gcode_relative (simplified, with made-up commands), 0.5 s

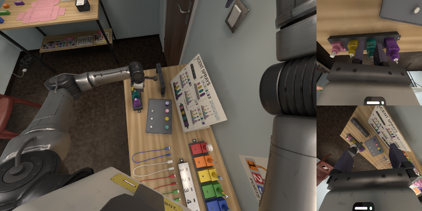R 640 44 591, 22 10 -97, 0 -99 -10, 94. L 504 278 122, 0 0 -100, -94 -33 0, 27. Base. Head 24 69. Camera 211 23 750, 33 15 -93, 40 -91 0

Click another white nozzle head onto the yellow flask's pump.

T2 G91 G1 X-64.8 Y-87.0 Z-41.1 A0.1 B0.1 C9.0 S27.5
